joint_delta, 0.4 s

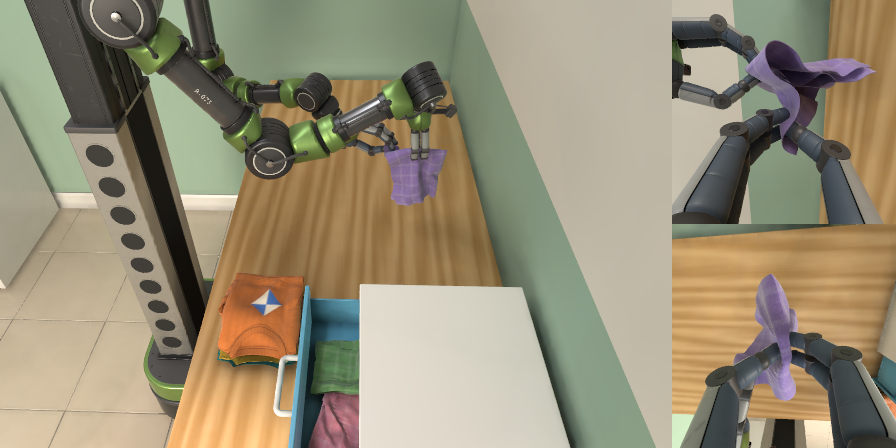R joints -10 28 88 44 -101 110, 624 -48 1052, 8 6 -99, 5 -100 -6, 2, tips 0 -9 142, 12 11 145, -12 11 145. L joints -29 -8 114 -11 -72 13, 562 19 1025, 94 -24 -25, -23 11 -97, 0, tips 0 3 145, 12 -3 147, -12 -4 148. Torso joints 723. Base. Camera 470 -1089 1765, -3 74 -67, 100 3 -1

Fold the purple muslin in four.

R509497504503493495538t500479503i500518501m500518501 L500500500500500500501t500476485i500518490m500522488 B500500500
